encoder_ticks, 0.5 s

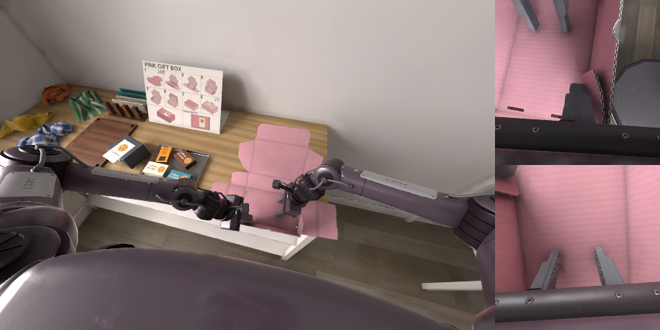R joints 65 37 -98 97 -53 -12 53, 411 -55 877, 0 31 -95, 100 0 0, 46. L joints 59 56 -109 119 -18 -22 36, 342 57 895, 22 -54 -81, -97 -7 -22, 0. Torso joints 853. Base. Head 12 55. Camera 122 15 1554, 56 12 -82, 21 -98 0
2787,2463,934,3152,1439,1909,2650,46,2719,2688,809,3406,1843,1799,2458,0,853,0,0,2048,2185,2673

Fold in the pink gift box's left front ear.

2780,2457,928,3135,1449,1910,2639,46,2752,2826,834,3372,1823,1971,2391,0,852,0,0,2048,2185,2673
